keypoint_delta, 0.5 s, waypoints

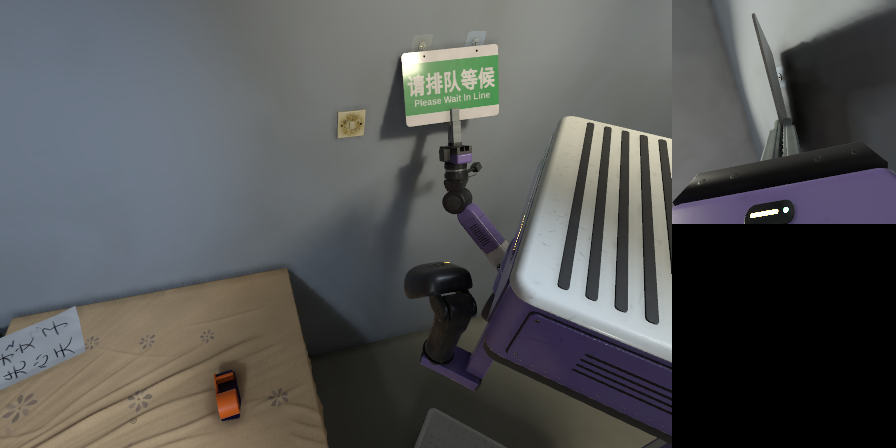R 353 507 1036, -14 -87 46, -18 48 86, 2. Camera 1143, 2 68 74, 100 -2 0

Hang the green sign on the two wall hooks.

R494504503504502504504498496
